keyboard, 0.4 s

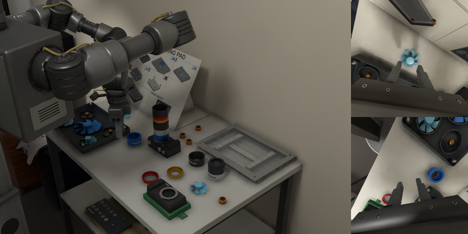R -218 816 1317, 0 100 0, 3 0 100, 35. L -248 865 1625, 0 100 0, 83 0 -55, 40. Base. Camera 929, -1 50 87, 100 3 0

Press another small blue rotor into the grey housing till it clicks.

L> f30
